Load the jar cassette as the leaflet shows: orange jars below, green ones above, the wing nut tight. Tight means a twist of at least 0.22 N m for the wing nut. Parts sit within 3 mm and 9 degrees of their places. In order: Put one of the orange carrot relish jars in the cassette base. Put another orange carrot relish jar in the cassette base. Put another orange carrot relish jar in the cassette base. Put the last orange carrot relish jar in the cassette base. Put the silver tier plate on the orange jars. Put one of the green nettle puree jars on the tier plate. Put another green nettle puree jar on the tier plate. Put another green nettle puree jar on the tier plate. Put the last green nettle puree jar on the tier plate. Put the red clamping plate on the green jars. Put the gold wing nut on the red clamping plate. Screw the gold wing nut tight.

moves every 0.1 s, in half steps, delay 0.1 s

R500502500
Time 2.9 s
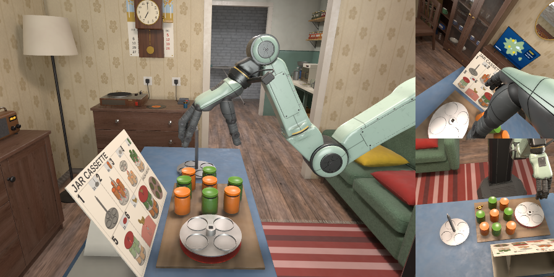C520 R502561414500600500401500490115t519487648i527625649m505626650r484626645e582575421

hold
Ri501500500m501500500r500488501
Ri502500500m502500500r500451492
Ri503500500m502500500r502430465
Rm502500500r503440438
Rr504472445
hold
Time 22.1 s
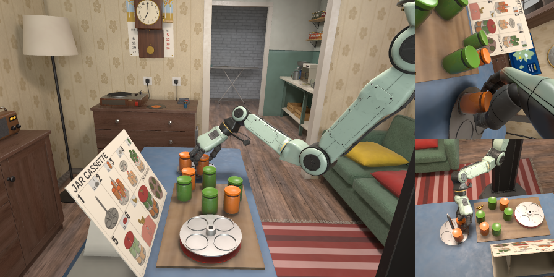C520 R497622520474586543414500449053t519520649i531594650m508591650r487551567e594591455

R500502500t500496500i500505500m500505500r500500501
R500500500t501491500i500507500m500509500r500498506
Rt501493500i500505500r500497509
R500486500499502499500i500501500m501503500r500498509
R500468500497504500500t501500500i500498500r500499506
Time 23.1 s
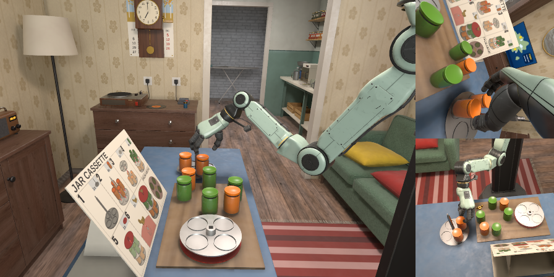C520 R500605513485591540406500465066t520514649i531598650m508599650r487548579e592591455

R525458442483532497500
R528468440483534497500
R529478438483534497500
R529486438483532497500
R529494438483532497500
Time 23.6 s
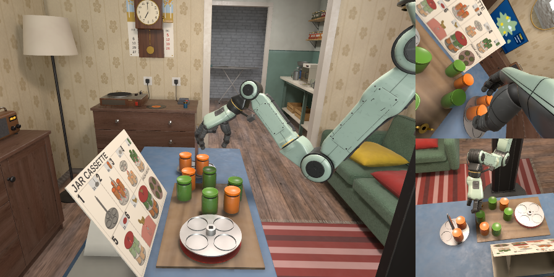C520 R508594495499596526400499498066t519514649i531598650m508599650r487548579e593594446

R529502438483532500500
R529508438483532500500
R528514437483532503500
R526520435483532503500
R526526435484532504500
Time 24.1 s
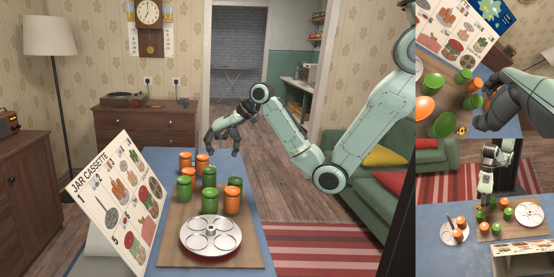C520 R516596478502599512404499526066t519514649i531598650m508599650r487548579e598598438

R525530434484532504500
R524536432484532507500
R521540430484532507500
R518542430487530507500
R512540435490524507500
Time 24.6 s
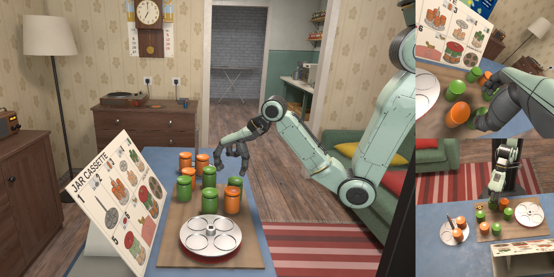C520 R522606457497600496418499557066t519514649i531598650m508599650r487548579e616603424

R506530455493516504500
R502514482
hold
hold
R500530500497500500500
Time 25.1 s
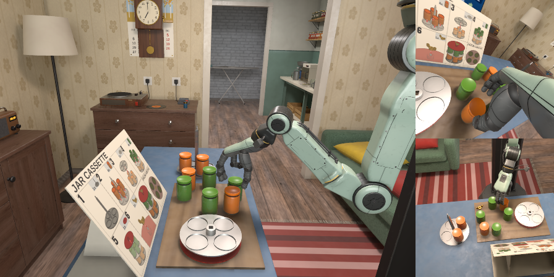C520 R523609451495600494422500563066t519514649i531598650m508599650r487548579e621604422

R500558497
R500562497
R500550500t500502500i500499500m500498500
R500532500t500505500i500495500m500495500
R500514500m500495500
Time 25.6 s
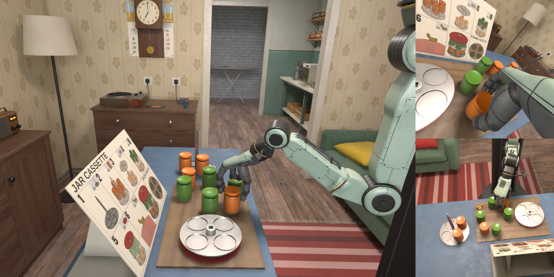C520 R523622451495600492422501563064t520514649i531598650m508598650r487548579e627604421

Rt500504500i500495500m500495500
R500502500t500504500i500494500m500494500
Rt500504500i500494500m500494500
Rt500499500i500494500m500500499
Rt501511498i499494498m500494498r500500499
